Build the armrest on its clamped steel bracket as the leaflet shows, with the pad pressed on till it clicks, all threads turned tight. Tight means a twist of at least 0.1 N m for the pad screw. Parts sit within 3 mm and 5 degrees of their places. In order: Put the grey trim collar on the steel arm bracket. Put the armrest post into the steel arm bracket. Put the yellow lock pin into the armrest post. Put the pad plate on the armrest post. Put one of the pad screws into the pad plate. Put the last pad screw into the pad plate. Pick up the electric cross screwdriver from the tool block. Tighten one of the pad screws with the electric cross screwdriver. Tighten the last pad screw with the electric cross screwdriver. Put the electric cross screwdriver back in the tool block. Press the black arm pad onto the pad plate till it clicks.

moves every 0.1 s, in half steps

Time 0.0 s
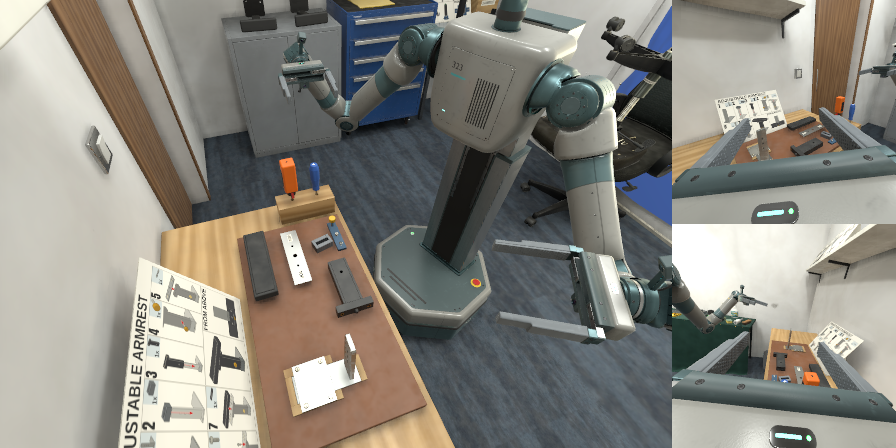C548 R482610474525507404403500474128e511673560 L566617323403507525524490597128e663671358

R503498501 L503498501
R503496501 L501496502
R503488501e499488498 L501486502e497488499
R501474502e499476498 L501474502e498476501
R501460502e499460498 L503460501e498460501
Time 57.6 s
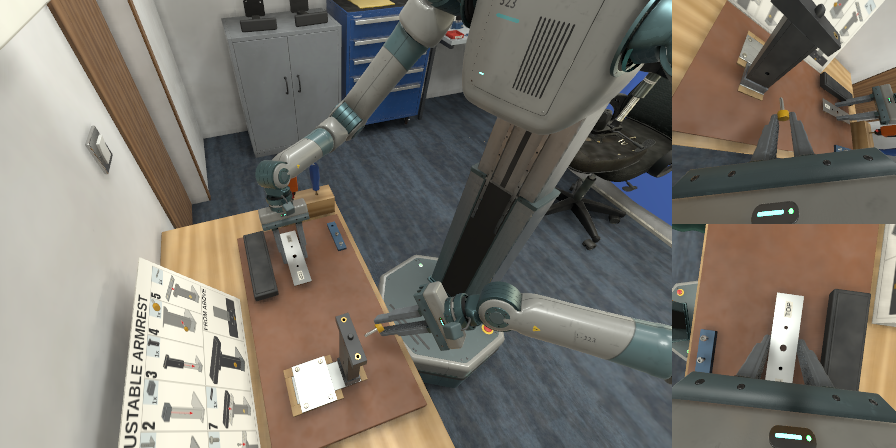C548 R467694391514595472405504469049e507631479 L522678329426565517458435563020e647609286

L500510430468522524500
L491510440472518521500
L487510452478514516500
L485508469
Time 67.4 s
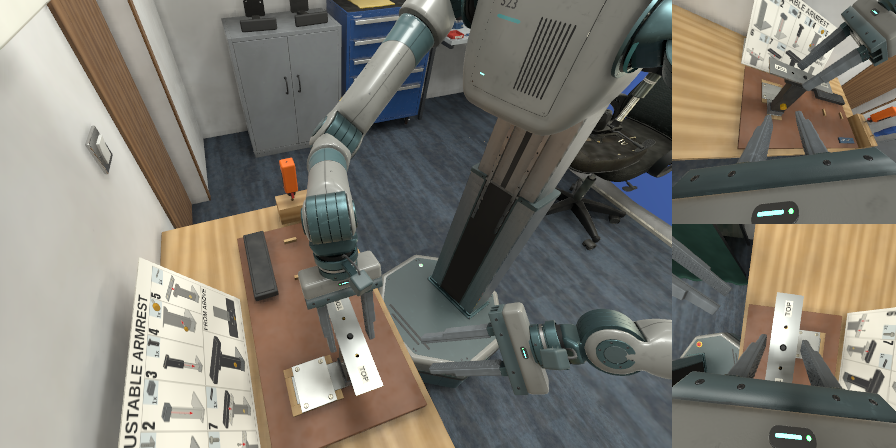C548 R505649309513595472405504470072e499605412 L539650304420558516474443578043e667574272

hold
hold
R501490504
R499476509
R492456520
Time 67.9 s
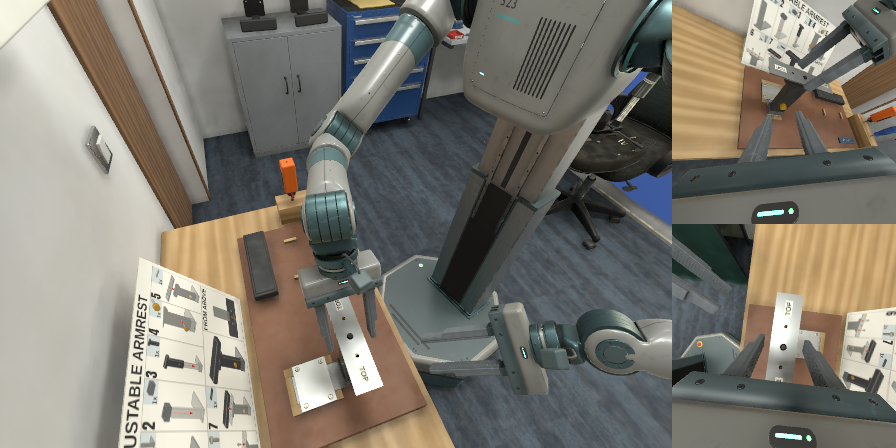C548 R505649309514595472405504469071e498605412 L539650304420558516474443578043e667574272

R484434538498502501500e476490517
R477428560494508502500
R472440585490516502500
R469464607484522502500
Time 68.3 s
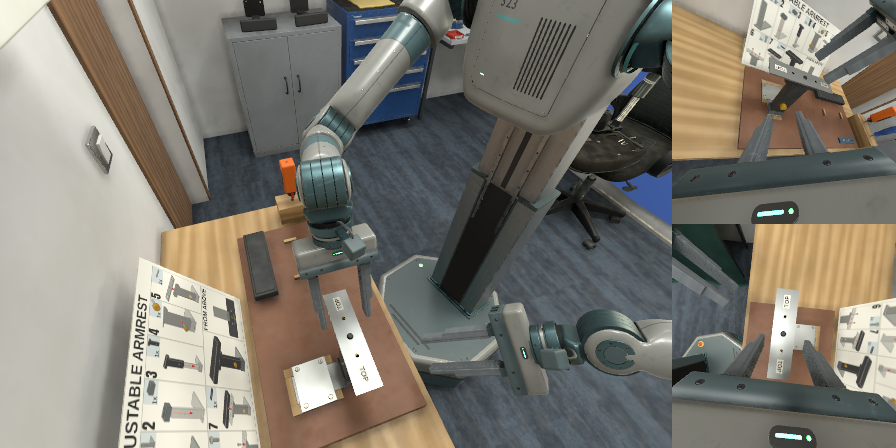C548 R502638317511594468404503473071e493605418 L539650304420558516474443577043e667574272

R471490624482526502500e482562637
R476510632480526503460e496570651
R481524635482526502460e508570657
R483534634484526502460
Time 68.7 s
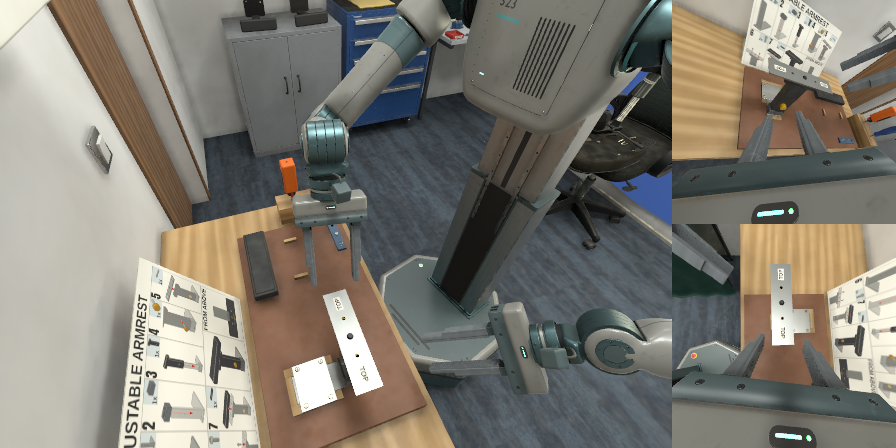C548 R497637337504590457401499487071e491616442 L539650304420558516474443578043e667574272

R487540633484524502500
R489544632484522502462
R491546631484520502500
R492548631485520501500
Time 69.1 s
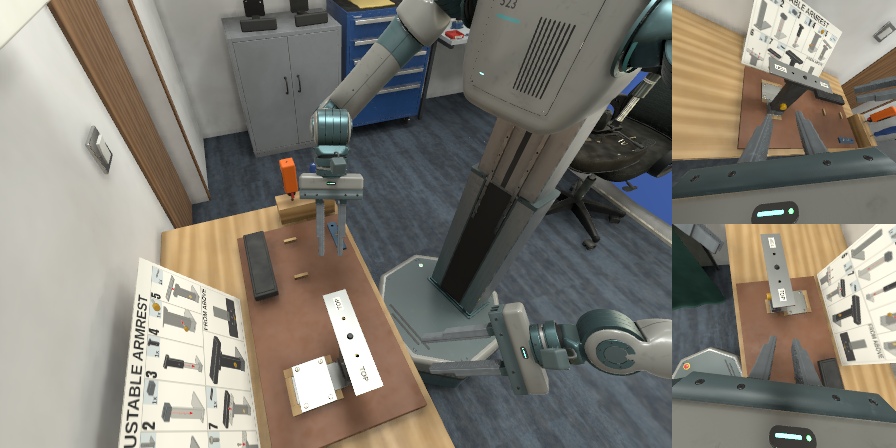C548 R495644359497585448400497501029e496624470 L539650304420558516474443578043e667574272

R494552630485520501500
R496556627485522501500
R499560626484522504500
R500560623484522504500
